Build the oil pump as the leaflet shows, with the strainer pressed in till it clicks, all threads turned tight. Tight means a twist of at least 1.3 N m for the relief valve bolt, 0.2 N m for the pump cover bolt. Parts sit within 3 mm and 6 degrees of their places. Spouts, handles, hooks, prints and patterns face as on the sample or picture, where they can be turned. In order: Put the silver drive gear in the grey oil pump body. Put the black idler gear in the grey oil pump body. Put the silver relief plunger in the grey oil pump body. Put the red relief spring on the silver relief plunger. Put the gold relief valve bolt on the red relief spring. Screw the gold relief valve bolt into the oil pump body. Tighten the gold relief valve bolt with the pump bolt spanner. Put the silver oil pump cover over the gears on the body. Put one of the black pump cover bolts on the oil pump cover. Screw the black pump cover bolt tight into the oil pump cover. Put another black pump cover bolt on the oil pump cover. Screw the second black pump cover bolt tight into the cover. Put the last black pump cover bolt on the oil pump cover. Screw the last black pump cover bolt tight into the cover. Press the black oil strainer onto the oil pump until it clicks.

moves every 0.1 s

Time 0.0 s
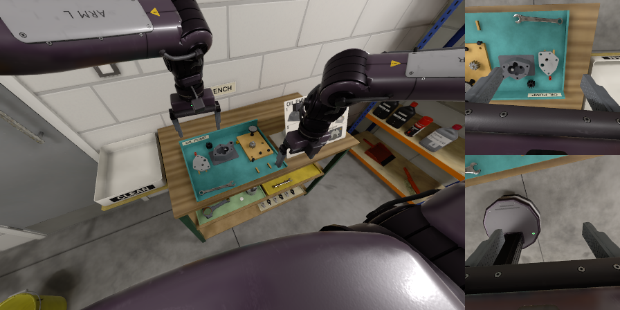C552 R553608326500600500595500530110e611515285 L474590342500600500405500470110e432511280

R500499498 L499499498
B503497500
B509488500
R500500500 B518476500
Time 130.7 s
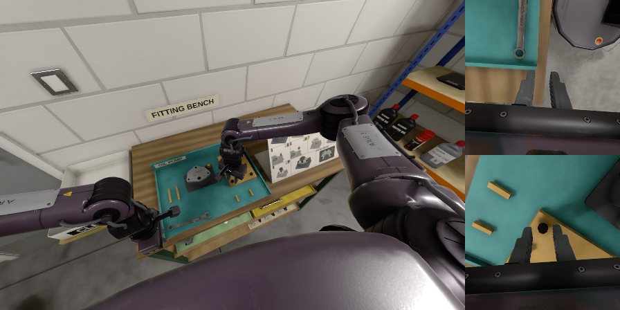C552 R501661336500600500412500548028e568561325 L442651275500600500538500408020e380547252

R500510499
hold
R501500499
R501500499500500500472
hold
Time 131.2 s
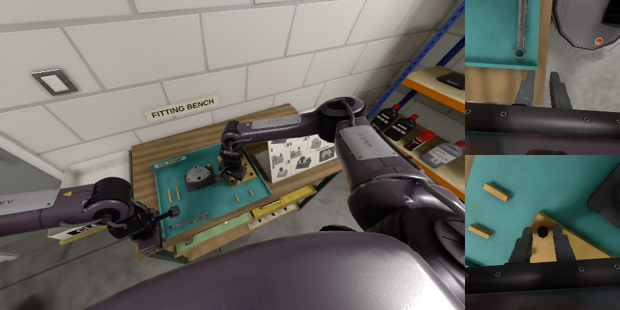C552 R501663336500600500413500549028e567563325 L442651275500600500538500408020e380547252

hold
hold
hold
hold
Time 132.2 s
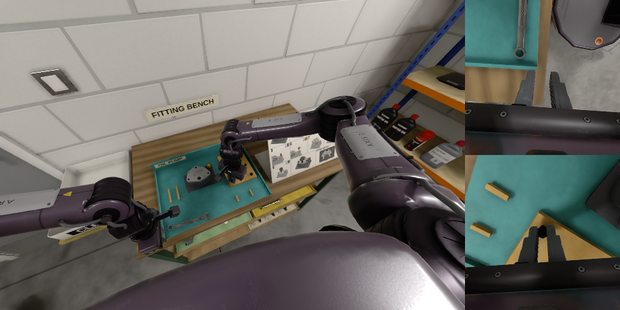C552 R501660336500600500413500549011e568562325 L442651275500600500538500408020e381547252

R496468499
R487463499500499500500e490474504
R471469497500498500500e469470507
R456478496500497500500e453470504
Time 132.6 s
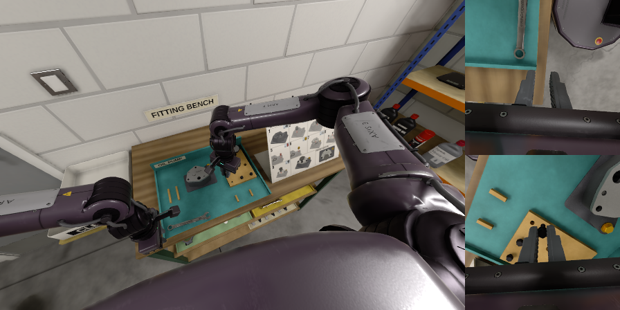C552 R491647335500600500412500547011e562552326 L442650275500600500538500408020e380547252

R448489497500496500500e445478501 L500500499
R446497497500496500500
R445499496501497500500
R449500496501497500500
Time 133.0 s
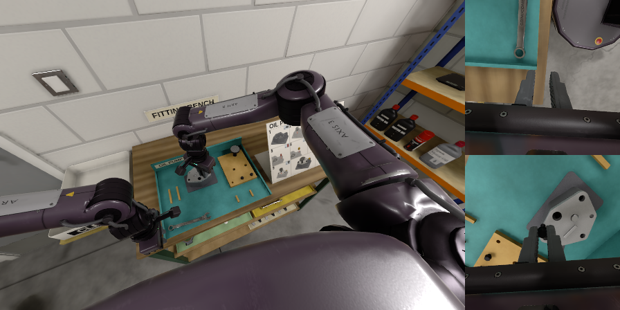C552 R471646334501600500409501542011e538549325 L442652275500600500538500408020e381548252

R455500497500497501500
R464501497500497501500
R477503498
R488504499
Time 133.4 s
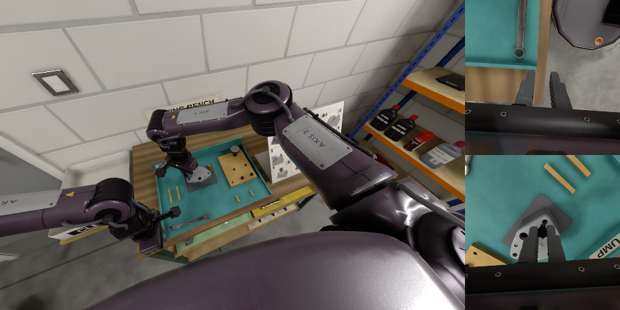C552 R453647333500600500408500539011e522551319 L442651275500600500538500408020e381548253

R496502499
hold
hold
R502499499500499500500
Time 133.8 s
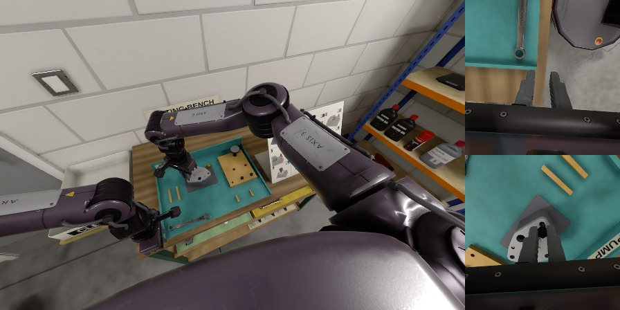C552 R452648333500600500408500539011e520552318 L442651275500600500538500408020e381548253

hold
hold
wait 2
R502499500
R503499500
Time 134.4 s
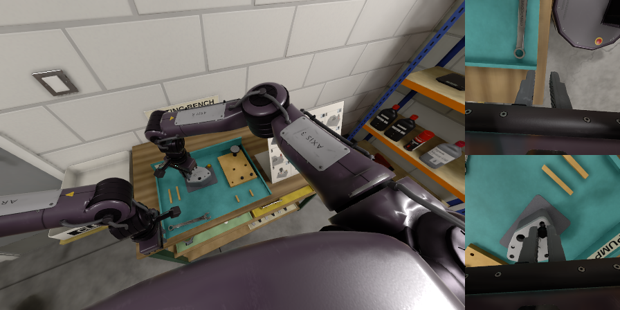C552 R453648333500600500407500538011e520552318 L442651275500600500538500408020e381548253

hold
hold
hold
R501499499502500499500
R502498499505500498500
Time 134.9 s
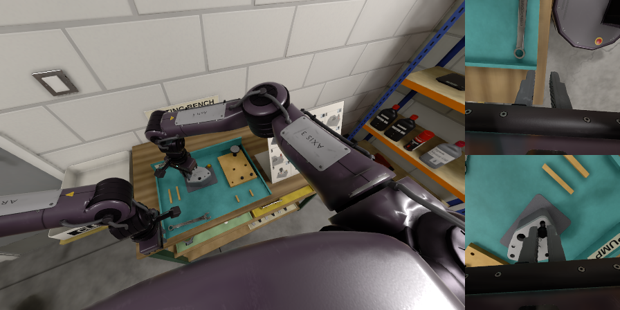C552 R453648333501600501407500538011e520552318 L442651275500600500538500408020e381548253

R502497499508500496500
R502497499510501495500
R501498500510501495500
R501498500509500496500
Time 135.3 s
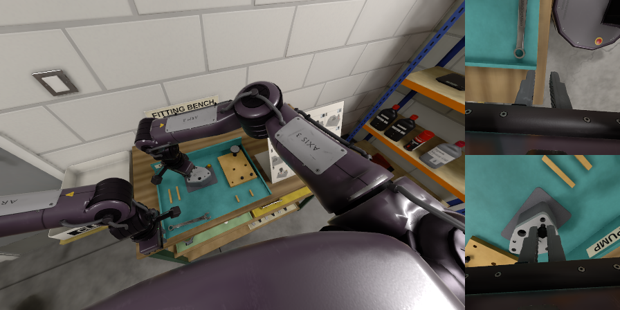C552 R453647333508599515408501539011e516550315 L442651275500600500538500408020e381548253

R502498500506500497500
R502498499504500498500
hold
hold
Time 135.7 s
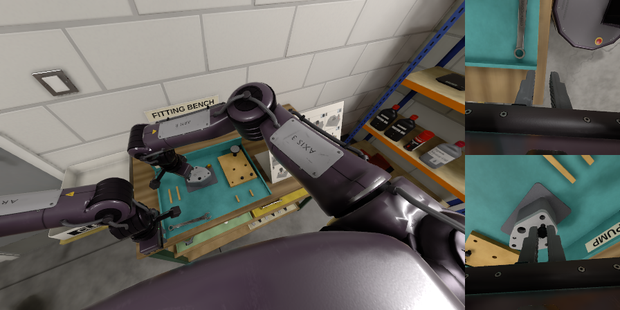C552 R453646333511597522408501539011e513549314 L442651275500600500538500408020e381548253

hold
R502500499
R502502499500499500500
R502504499500498500500
R501504500
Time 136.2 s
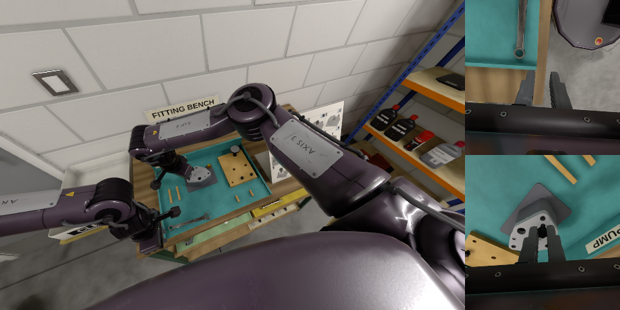C552 R453647333510597522407502538011e513550314 L442651275500600500538500408020e381548253

R501505500
R502505499
R502505499
R501505499
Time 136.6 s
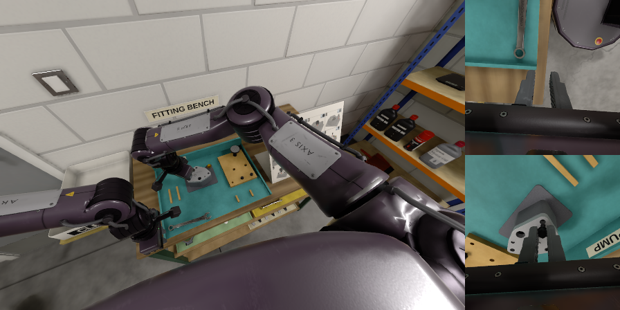C552 R453650333510597522407502537011e513551314 L442651275500600500538500408020e381548253

R501506499
R501499499
hold
hold
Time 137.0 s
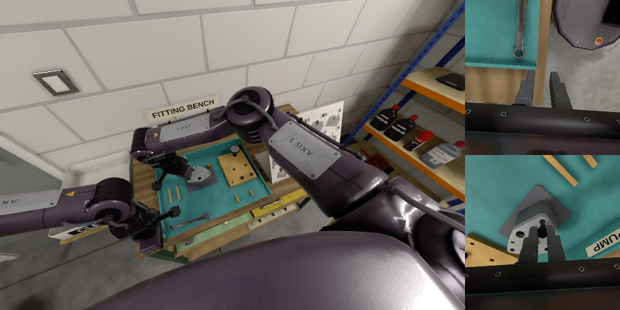C552 R453650334510597522407502537011e513551314 L442651275500600500538500408020e381548253

R502499499
hold
hold
R501495499
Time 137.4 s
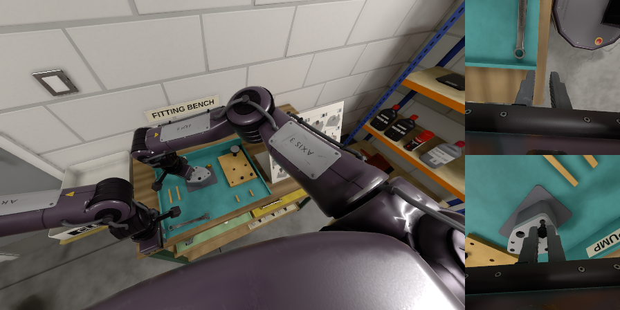C552 R453650333510597522407502537011e513551314 L442651275500600500538500408020e381548253

R501492499
R502492499
R502493499
hold
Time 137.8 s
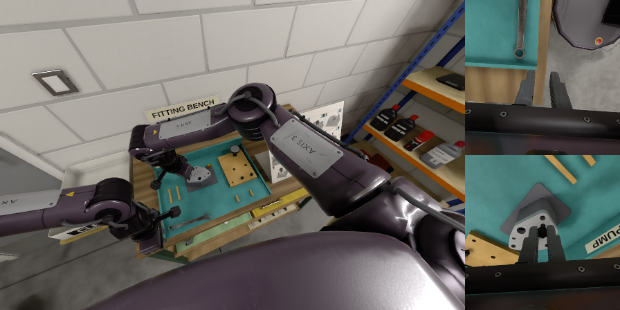C552 R453647333510597522407502537011e513550314 L442651275500600500538500408020e381548253

hold
hold
R501500499497500501500
R501500499494500502500
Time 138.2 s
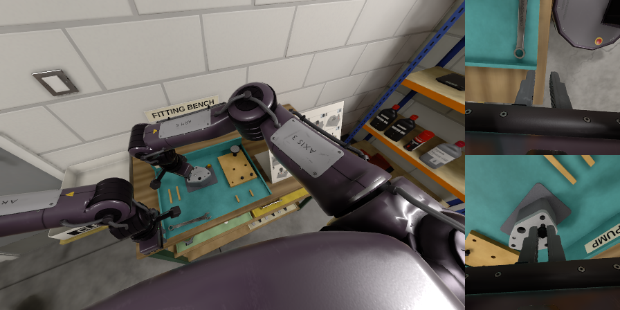C552 R453647333510597521407502537011e514550314 L442651275500600500538500408020e381548253

R502500499492500504500
R502501499490500504500
R501501499489501504500
R500501499490501504500
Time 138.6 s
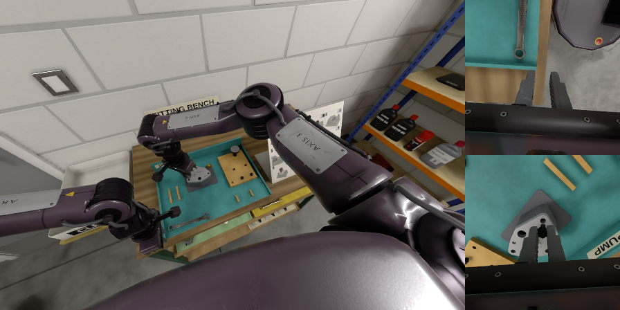C552 R453647333505600507407502537011e517551317 L442651275500600500538500408020e381548253

R501500499493500502500
R502499499496500501500
hold
hold
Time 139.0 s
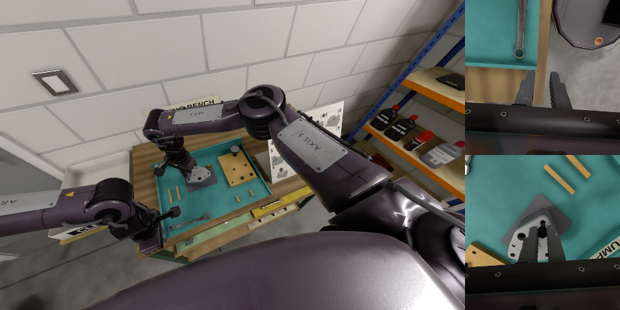C552 R453647333502600498407503538011e519552317 L442651275500600500538500408020e381548253

hold
R501501498
R501502498
R502503499
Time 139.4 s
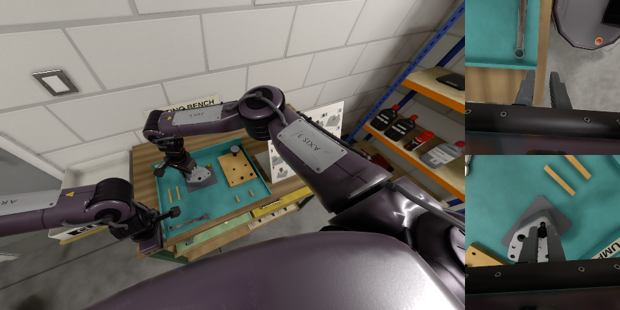C552 R453648333503600498407503538011e519553317 L442651275500600500538500408020e381548253

R502504499
R502504499
R501504499
R501504499
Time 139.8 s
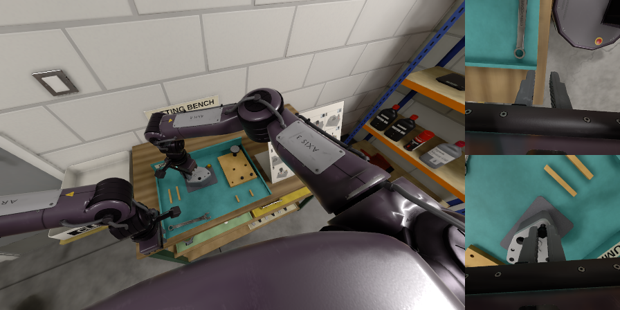C552 R453650333503600498407503538011e518554317 L442651275500600500538500408020e381548253

R501504499
R501503499
R502503499
R502503499
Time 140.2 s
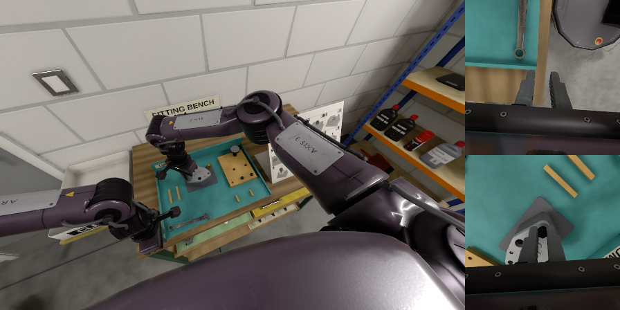C552 R453652333503600498407503538011e518555317 L442651275500600500538500408020e381548253

R502503499
R501502499
hold
hold
hold
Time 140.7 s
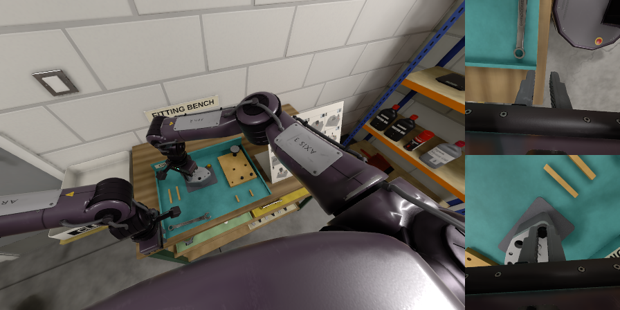C552 R453653333503600498407503538011e517556317 L442651275500600500538500408020e381548253

R501500499501508502500
R501500499502518503500
R501500499502530502500
R501500499501541501500e503505500
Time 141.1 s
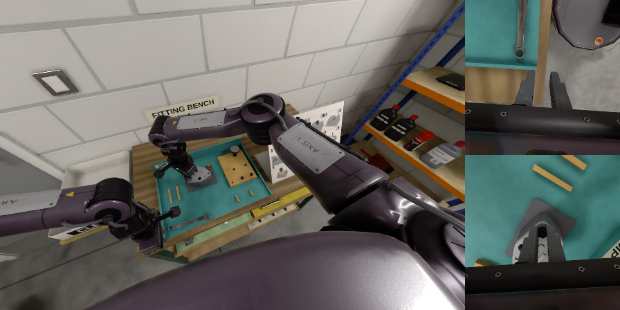C552 R453653333500600500421501561011e520558318 L442651275500600500538500408020e381548253

R501500499500546501500e500502500
R501500499500547501500e500501500
R501500499500547500500e500502498
R501500499500546500500e500501498
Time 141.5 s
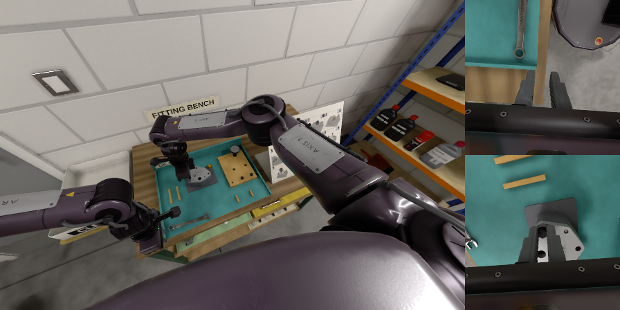C552 R453653333500600499472501596011e520558318 L442652275500600500538500408020e381548253

R501500498500546500500e498501499
R502500498500547500500e498502500
R502500498500546500500e499500499
R502500498500546500500e497501499
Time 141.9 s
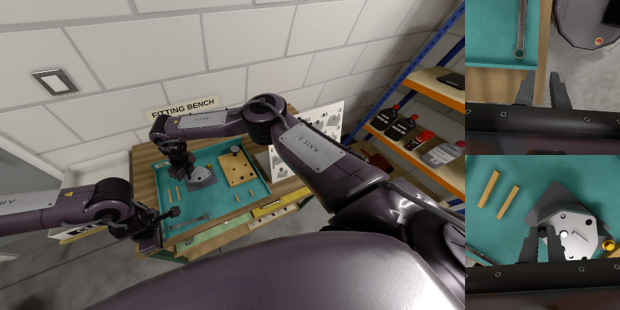C552 R453653333500600500549501587011e521558318 L442651275500600500538500408020e381548252

R501500498500547500500e498501498
R501500498500544500510
R501500498500526500509
R501500498500508500500
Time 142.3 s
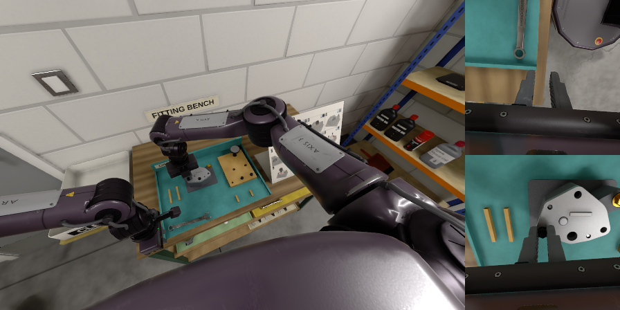C552 R453653333499600500589500545011e521559318 L442651274500600500538500408020e381548252

hold
R502499499500500500500
hold
hold
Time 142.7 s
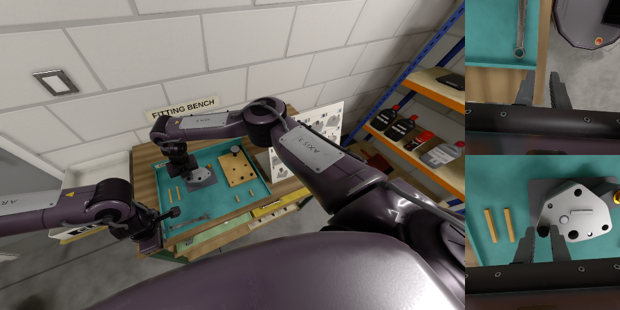C552 R453653333500600500590500544020e521559318 L442651275500600500538500408020e381548253

hold
hold
R501499499500478500500
R501499499500455500500
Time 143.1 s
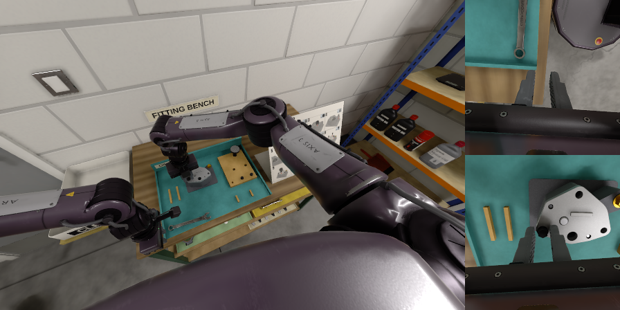C552 R453653333500600500588500548020e521559318 L442651275500600500538500408020e381548253

R501499499500448500500e493487497
R501499499500448500500
R501499499501448501500
R502499499500448501500e494484498
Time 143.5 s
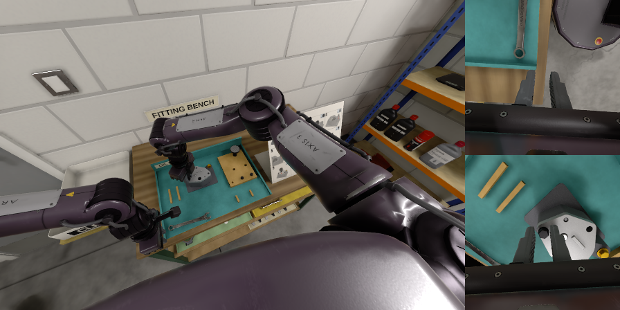C552 R453653333500600500517500599020e519553318 L442651275500600500538500408020e381548253

R502499500500449500500
R501499499501449500500
R501499499500448500500e496499498
R501499500500448500500e498503500
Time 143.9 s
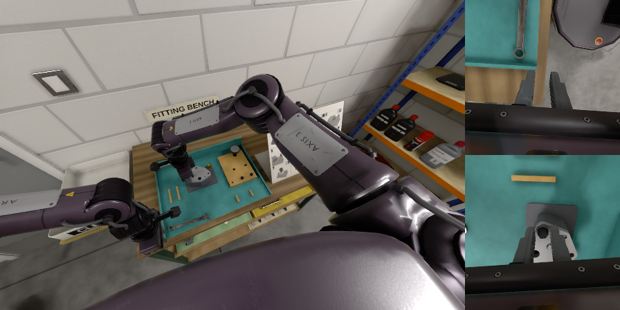C552 R453653333500600500441500581020e517547316 L442651275500600500538500408020e381548253

R502500499500448501500e499501499
R502499499500448501500e499501499
R502499499501448500500e499503500
R501499499501448500500e498502500
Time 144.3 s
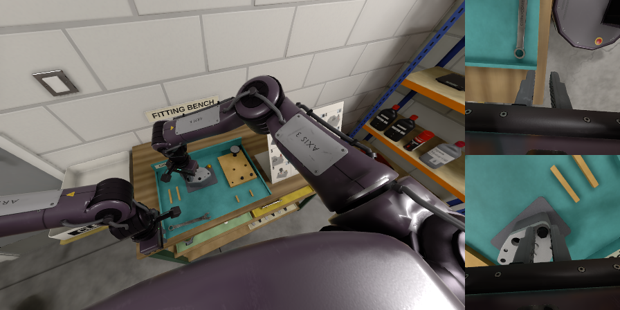C552 R453654333500600499403500523020e517548316 L442652275500600500538500408020e381548253

R501499499500448500500e498501500
R501499500500448500500e498502500
R501499499500448500500e498502500
R501499499500448501500e499502499
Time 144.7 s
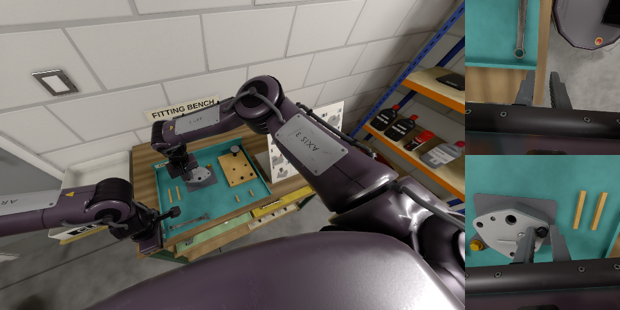C552 R453653333500600500422500438020e517548316 L442651275500600500538500408020e381548253

R501499499500448501500e499502499
R502499499500448500500e498501500
R502499499500448500500e498501500
R501500499500448500500e497501500
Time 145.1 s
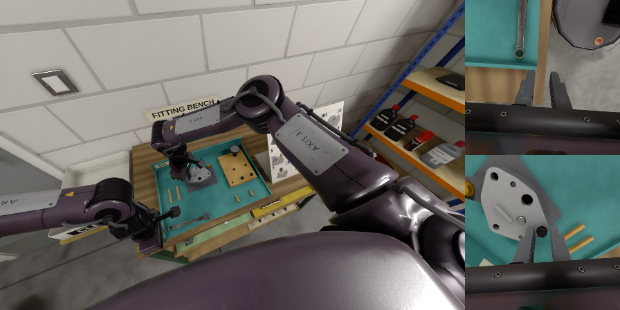C552 R453653333500600500490500400020e517547316 L442651275500600500538500408020e381548253

R501500499500448500500e497503499
R501499499500448501500e499503499
R502499499500448501500e499500499
R502499500501451500500e497500498
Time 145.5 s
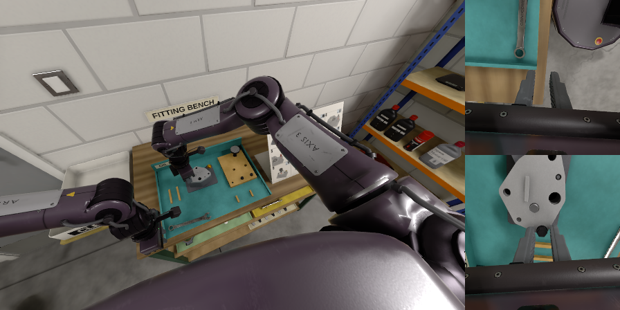C552 R453654333500600499565500424020e517548316 L442652275500600500538500408020e381548253

R501499499501470500500
R501499499500490500500
hold
R502499499500501500480
